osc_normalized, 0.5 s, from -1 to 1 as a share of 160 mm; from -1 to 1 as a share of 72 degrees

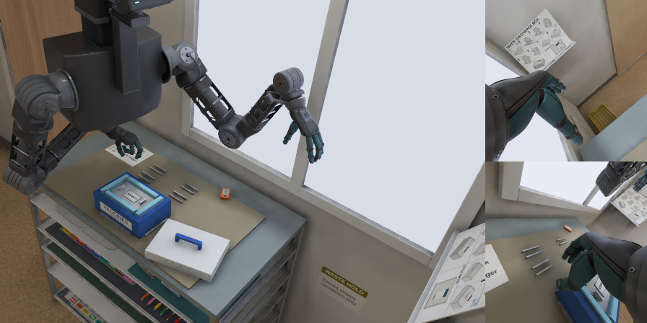R -78 100 150, 7 7 -100, 77 63 10, 45, tips 15 17 124, 24 77 126, 6 77 125, -10 41 66. L 545 343 446, 0 0 -100, -100 0 0, 96, tips 15 12 123, 21 -106 124, 4 -106 125, -13 -107 122. Base. Camera 1218 -652 1270, -54 59 -60, 68 73 11

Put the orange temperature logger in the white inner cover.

[-0.003, -0.001, 0.000, 0.000, 0.000, 0.000, 0.07, 0.000, 0.000, 0.000, 0.000, 0.000, 0.000, 0.000, 0.000, 0.000, 0.000, 0.000, 0.000, 0.000, 0.000, 0.000, 0.000, 0.000, 0.000, -1.00, 0.000, 0.000, 0.000, 0.000, 0.000, 0.000, 0.000, 0.000, 0.000, 0.000, 0.000, 0.000, 0.761, 0.147, -0.221]
